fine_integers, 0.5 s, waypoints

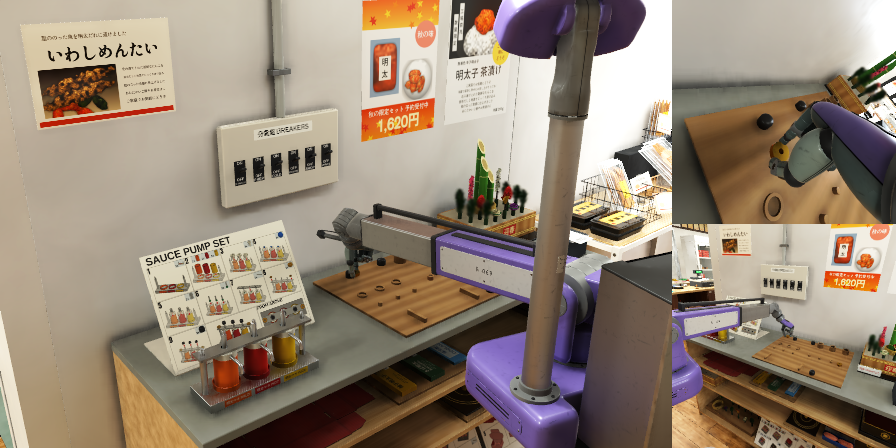R 829 143 60, 0 0 -100, 73 -68 0, 6, tips 15 27 122, 15 64 122, 7 32 71, -8 28 66, -17 31 57. Base. Camera -859 899 925, 86 -35 -36, -38 -92 0
82949,14315,6017,28802,12471,-22,565,1541,2720,12195,1547,6395,12246,660,3174,7093,-770,2800,6555,-1685,3071,5731,0,0,0

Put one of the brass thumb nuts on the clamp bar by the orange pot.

78258,21378,11429,27300,15502,45,0,1841,4820,11495,1807,4614,11768,660,3274,6993,-770,2900,6355,-1632,3061,5812,-2,-7,0
